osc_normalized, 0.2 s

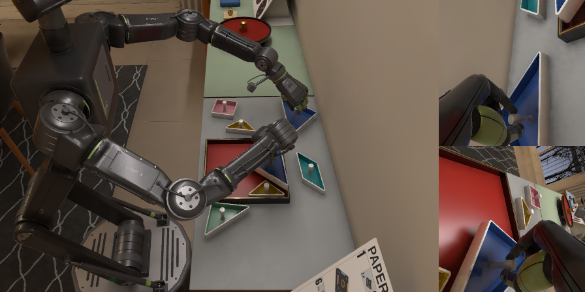R 554 -64 73, 34 17 -92, -52 85 -4, 5, tips 14 32 124, 16 58 125, 7 45 63, -10 43 56, -22 42 51. L 689 171 44, 30 23 -93, -59 81 1, 6, tips 15 -31 125, 16 -61 126, 7 -43 74, -10 -41 66, -21 -39 60. Base. Camera 369 -861 912, 3 71 -70, 100 -7 -3

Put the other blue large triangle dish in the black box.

[0.002, 0.000, -0.049, 0.000, 0.000, 0.000, 1.00, 0.000, 0.000, 0.000, 0.000, 0.000, 0.000, 0.000, 0.000, 0.000, 0.000, 0.000, 0.000, 0.000, 0.000, 0.000, 0.001, -0.002, -0.018, -0.003, 0.003, -0.003, 1.00, -0.003, -0.007, 0.000, -0.001, 0.009, 0.000, 0.000, 0.000, 0.000, 0.000, 0.000, 0.000, 0.000, 0.000, 0.000, 0.000, 0.000, 0.000]
